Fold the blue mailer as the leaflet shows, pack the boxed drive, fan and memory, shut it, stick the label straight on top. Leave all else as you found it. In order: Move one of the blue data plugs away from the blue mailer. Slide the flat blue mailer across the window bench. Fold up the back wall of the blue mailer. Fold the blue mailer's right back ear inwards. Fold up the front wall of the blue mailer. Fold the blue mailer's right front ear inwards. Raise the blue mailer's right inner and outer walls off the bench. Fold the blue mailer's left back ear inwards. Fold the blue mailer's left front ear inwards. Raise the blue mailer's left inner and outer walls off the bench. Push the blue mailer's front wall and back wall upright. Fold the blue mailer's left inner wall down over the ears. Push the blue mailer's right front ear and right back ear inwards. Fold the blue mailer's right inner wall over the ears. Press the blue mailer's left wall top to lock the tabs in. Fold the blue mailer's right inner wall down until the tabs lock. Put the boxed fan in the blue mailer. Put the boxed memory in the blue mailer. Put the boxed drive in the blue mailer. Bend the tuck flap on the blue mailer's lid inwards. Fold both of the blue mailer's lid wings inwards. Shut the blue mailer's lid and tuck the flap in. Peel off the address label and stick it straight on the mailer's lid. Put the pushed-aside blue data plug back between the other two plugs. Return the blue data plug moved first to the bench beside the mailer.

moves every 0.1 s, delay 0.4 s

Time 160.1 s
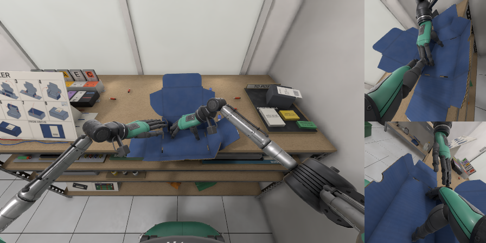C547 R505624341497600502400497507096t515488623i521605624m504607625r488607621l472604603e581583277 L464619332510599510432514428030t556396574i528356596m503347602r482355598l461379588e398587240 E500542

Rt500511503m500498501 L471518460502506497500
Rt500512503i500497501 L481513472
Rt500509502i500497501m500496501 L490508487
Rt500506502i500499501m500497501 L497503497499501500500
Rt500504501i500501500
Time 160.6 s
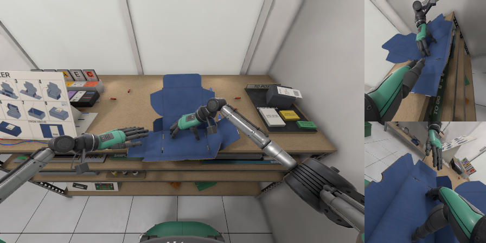C547 R505624341497600501400497507096t515488623i521605624m504607624r488607621l472604603e582583277 L443623321519597515423524441030t556396574i527357597m505346602r482355598l461379588e387575223 E500542

Rt500503501i500502500m500498501
Rt500503501
Rt500502501i500503499m500499501 L501502496500499500500
L506505477501495498500
Rt500502501 L511508456503492496500
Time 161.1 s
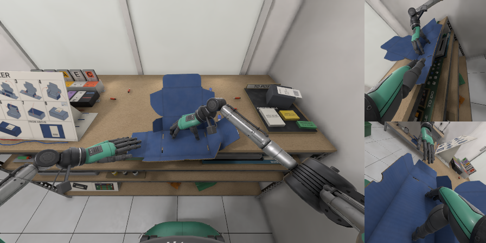C547 R505624341498600501400497508096t515488623i521603625m504607625r488607621l472604603e581583277 L438627313521596515422526444030t556396574i527357597m505346602r482355598l460379588e387573214 E500542

L514510446504490495500
Rt500502501 L516512449504489495500
L525519466505490495500
L532524486506492495500
L532516509504497496500
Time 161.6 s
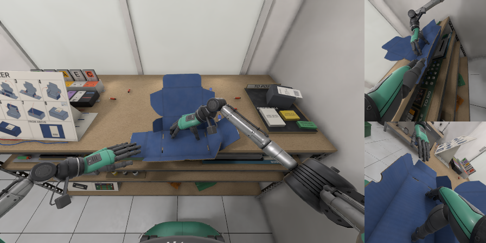C547 R505624341497600501400497508096t515487623i521605624m505606625r488607621l472604603e582583277 L441628303523595519426530440030t556396574i527357597m505346602r482355598l460379588e391573202 E500542

L526507524500503499500m503505506
L507498531496511503500m504506508
L491492531494517506500m505508511
L486489530493520508500m506509513
L490488528493520508500m506510514
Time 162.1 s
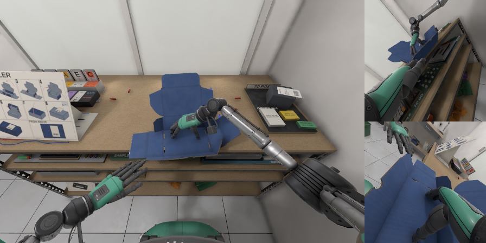C546 R505624342497600502400497508096t513486622i521605624m503605625r488607621l472604603e582583278 L454636291529590534440544433034t556396574i527357597m501340592r482355598l460379588e408576183 E500542

L495488527494520508500m507511515
L499488525495520508500m507512515
L502489522495520508500m505512513
L504489520497519508500m501508508
L506491518498517507500m500504504
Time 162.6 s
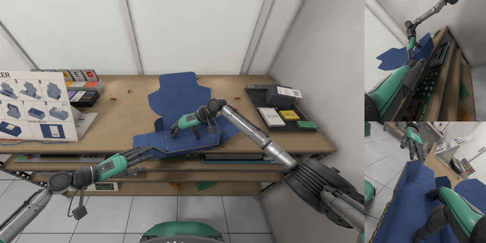C547 R505624342497600502400496508096t513486622i521605624m503605625r488607621l472604603e582583277 L453630305532592522423539449034t556396574i527357597m502339591r482355598l460379588e396581205 E500542

L508492516498516505500m500503503
L509494512499514504500m499501501
L505497507499509503500m498499499r501499499
L490501496499498500500m498496497r501499499l500498497
L477504486500487498500m497495496
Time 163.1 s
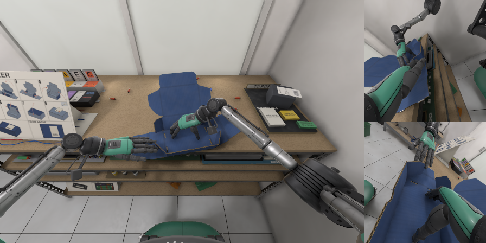C547 R505624342497600502400497508096t513486622i521605624m504605625r488607621l472604603e582583277 L454625315525597507406525477025t556396574i527357597m509356611r482355598l460379587e391581231 E500542

L475506480501482497500m497495495
L482508477501481496500m496493492
L489512473502481496500m498493493
L493514472502482496500
L496512478501486497500
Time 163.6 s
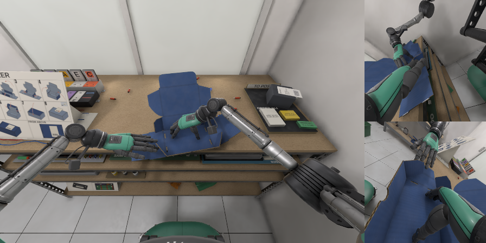C547 R505624342497600502400496508096t513486622i521605624m504605625r488607621l472604603e581583277 L451624315523597504405523481026t556396574i527357597m507355611r482353596l461379587e390580233 E500542

L498508487500491499500
L499504495
hold
hold
L502501499500499499500
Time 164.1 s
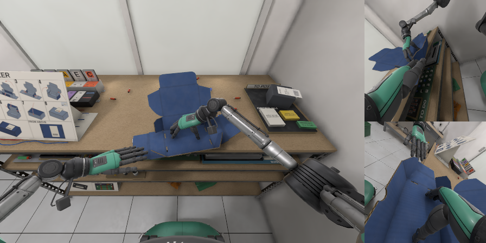C547 R505624342497600502400497508096t513486622i521605624m503605625r488607621l472604603e582583277 L446629303527595516417531453030t556396574i527357597m504346602r482353596l461379588e390575208 E500542

R500509498 L511505497501492498500
R500510498 L522508495502485497500
L530507496503484497500
L532504501502488497500
L522497515500500500500
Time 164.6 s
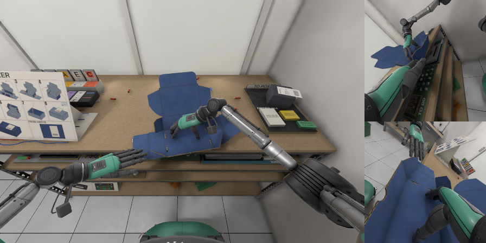C547 R505624342497600502400496508096t513486622i521605624m504605625r488607621l472604603e582583277 L446630301526595517419531450030t556396574i527357597m504347602r482353596l461379588e391575205 E500542

L509490528498512503500
L500488531497518504500
L499489527497519504500m500499498
L501490523497519504500
L504490520497518505500
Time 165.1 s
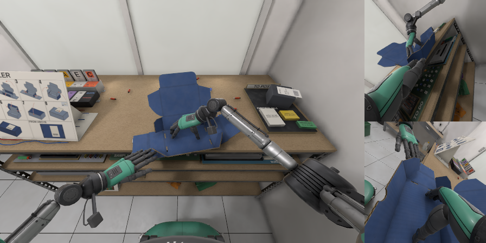C547 R505624342496600502400496508096t512486622i521605624m503605625r488607621l472604603e581583277 L459633302526593524431536437030t556396574i527357597m504347602r482353596l461379587e398580201 E500542

L506492517498516505500
L506494515499514504500m499499499
L506496511499511503500
L503498506499506502500
L490501495500496499500m500499499
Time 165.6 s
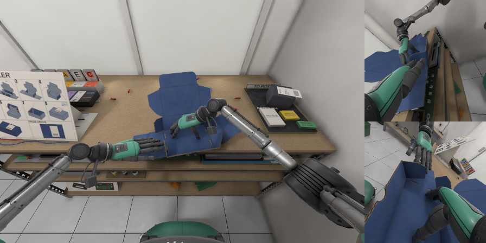C547 R505624342496600502400496508096t513485622i521605624m504605625r488607621l472604603e582583277 L460627315524597510411526462030t556396574i527357597m505347602r482353596l461379587e392583227 E500542

L478503484501487497500
L478505476501483496500
L486507473501481496500m501500500e493487448
L493510471502481496500m501501501l499497497
L498511470502482497500
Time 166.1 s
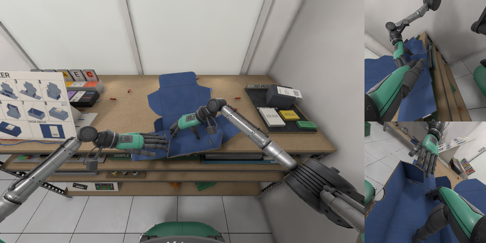C547 R504624342496600502400496508096t513485622i521605624m504605625r488607621l472604603e581583277 L460625318521598506406522474030t556396574i527357597m504346601r482353596l461378587e393583235 E500542

L499509476501486498500
L499505485501491499500l500501500
L500503493500496499500l500501501
hold
hold
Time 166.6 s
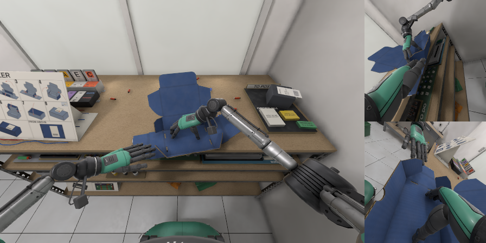C547 R505624342496600502400496508096t513485622i521605624m504605625r488607621l472604603e581583277 L454629304524596517422530445030t556396574i527357597m505347602r482353596l460376585e391576208 E500542

hold
R501502498 L497503491500493500500
R501494498 L495506481501485499500
R503490499499503499500 L495508475502481499500
R507487500499508499500t501500500i500501500m500501500 L497509476502481499500
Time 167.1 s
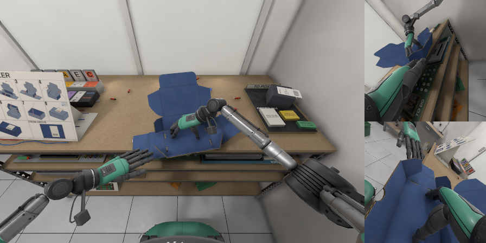C547 R505624342496600502400496508096t513485622i521605624m504605625r488607621l472604603e581583277 L454630299524595520427531439030t556396574i527357597m505347602r482353596l460377585e393575201 E500542

R512491500499513499500 L499510481501484500500
R515494501500517499500 L501512488501487500500
R517497502500520499500 L502518493501489499500
R516499501499519499500 L503523495501490499500
R513500501499516499500 L503519497501493500500
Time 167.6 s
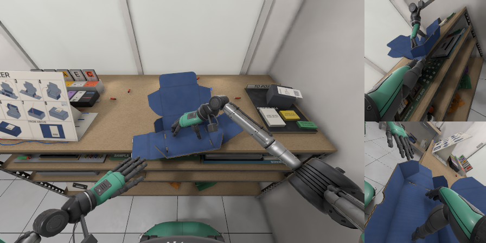C547 R507620341498600501401498515096t515488623i521605624m504606626r488607621l472604603e583583277 L452634289519594528447534422030t556396574i527357597m505347602r482353596l460377585e404572183 E500542

R511501501500512499500 L502511500
R508503500500509500500 L501505506500499500500
R506505501500507500500 L500502513
R503509501500504500500 L500500521
R502514500 L500499526
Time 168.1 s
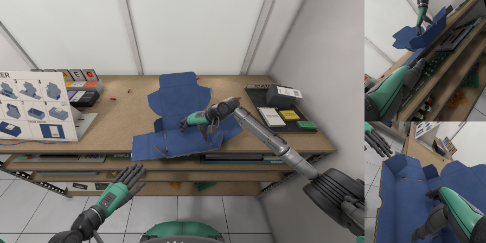C547 R515619342500600500411500546096t515488623i521604625m504607626r488607621l472604603e591584271 L453643286515593533461536415030t556396574i527357597m505347602r482353596l460377585e419575175 E500542

R500515499 L500499523
R499513500 L499498516e506513511
R500511499 L498491502500501500500e499500500
L497483491500503500500e489487491
R501510499m500500501 L493476494500507500500e475484498
